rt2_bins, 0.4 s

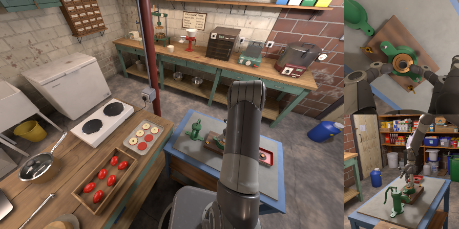R 613 -119 923, 16 8 -98, 45 -89 0, 38, tips 0 -32 157, 30 124 157, 0 29 160, -30 121 160. Base. Camera 18 173 1772, 66 14 -74, 21 -98 0

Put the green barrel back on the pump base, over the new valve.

0 135 164 191 125 132 97 191 128 128 128 128 128 128 128 128 128 128 128 128 128 128 128
